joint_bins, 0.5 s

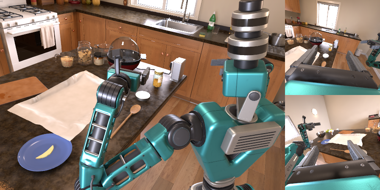R joints 43 22 6 137 -82 82 4, 320 -86 334, 20 98 -7, 98 -21 -4, 94. L joints -21 57 96 140 -59 71 6, 255 316 374, 85 -52 -8, -52 -86 -1, 94. Torso joints 199. Camera -408 508 700, 80 -29 -53, -28 -96 9

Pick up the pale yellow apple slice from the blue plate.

128 128 128 128 128 128 128 255 150 136 92 116 126 132 111 255 128
